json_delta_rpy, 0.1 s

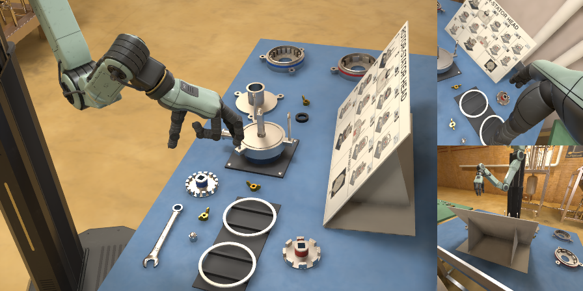R 462 -374 310, 0 0 -100, 100 0 0, 115, tips 19 -13 147, 30 125 149, 8 126 150, -13 48 80. Base. Camera 531 -1419 1110, -3 79 -62, 99 -4 -9

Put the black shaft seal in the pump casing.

{"arm": {"position": {"x": 0.5, "y": 0.7, "z": -0.3}}, "base": {"forward": 10.2, "left": 0.1, "turn_left": 1.7}}
